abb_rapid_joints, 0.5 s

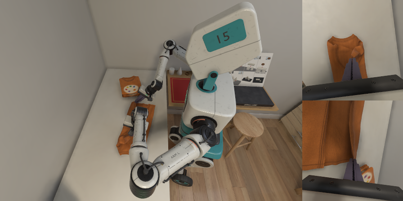R joints 103 27 -119 121 -131 67 13, 496 -85 827, 59 5 -81, 81 7 59, 3. L joints 114 53 -114 129 82 -74 -9, 418 211 875, 28 2 -96, 96 8 28, 2. Torso joints 289. Base. Camera 197 559 1675, 17 -62 -77, -96 -29 1
T_ROB_R: MoveAbsJ [102.8,27.3,-119.2,120.6,-131.3,67.3,12.7], vmax, fine, tool0;
T_ROB_R: g_MoveTo 2.6;
T_ROB_L: MoveAbsJ [113.6,53.1,-114.3,128.9,81.6,-74.2,-9.4], vmax, fine, tool0;
T_ROB_L: g_MoveTo 2.3;
Set_torso [288.7];
Set_base [0.0,0.0,0.0];

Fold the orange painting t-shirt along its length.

T_ROB_R: MoveAbsJ [100.7,27.3,-120.6,123.5,-138.5,69.8,17.7], vmax, fine, tool0;
T_ROB_R: g_MoveTo 3.2;
T_ROB_L: MoveAbsJ [110.0,53.5,-116.2,132.3,77.9,-73.0,-5.6], vmax, fine, tool0;
